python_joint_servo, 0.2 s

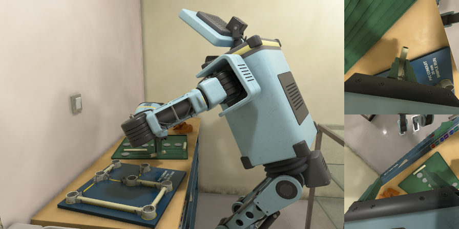R joints 105 45 -60 140 102 -110 95, 318 -181 1006, 0 0 -100, 0 100 0, 110. L joints 82 48 -73 120 -114 93 -43, 410 207 799, 0 1 -100, -93 36 1, 15. Torso joints 406. Base. Camera -297 1074 1249, 57 -79 -23, -82 -58 -2
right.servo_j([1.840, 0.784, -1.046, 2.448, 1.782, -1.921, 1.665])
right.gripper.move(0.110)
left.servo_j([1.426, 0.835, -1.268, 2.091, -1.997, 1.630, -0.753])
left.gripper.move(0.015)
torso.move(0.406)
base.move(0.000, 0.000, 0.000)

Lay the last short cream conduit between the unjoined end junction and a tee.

left.servo_j([1.394, 0.937, -1.231, 2.111, -1.989, 1.605, -0.663])
left.gripper.move(0.006)
